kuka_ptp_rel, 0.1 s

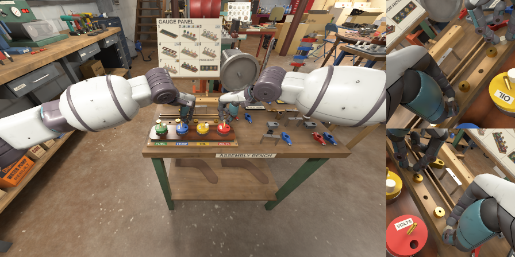R joints 123 55 -93 111 69 -49 28, 770 -148 36, 5 3 -100, 82 57 6, 0, tips 22 44 153, 24 74 155, 9 54 91. L joints 109 40 -75 112 51 -69 47, 770 26 35, 5 -2 -100, -90 43 -5, 0, tips 21 -43 153, 24 -73 155, 9 -54 88. Torso joints 275. Base. Head 0 43. Camera 262 0 449, 73 0 -68, 0 -100 0

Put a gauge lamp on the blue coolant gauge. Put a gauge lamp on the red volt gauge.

R: PTP_REL {A1 0.35, A2 0.06, A3 0.29, A4 0.11, A5 0.49, A6 -0.44, A7 -0.17}
R: SET_index({index_x 0.2, index_y -1.5, index_z -0.3})
R: SET_middle({middle_x 0.0, middle_y 0.8, middle_z -2.0})
L: PTP_REL {A1 0.37, A2 -0.01, A3 0.29, A4 0.12, A5 0.47, A6 -0.42, A7 -0.10}
L: SET_middle({middle_x 0.0, middle_y -0.1, middle_z -0.9})
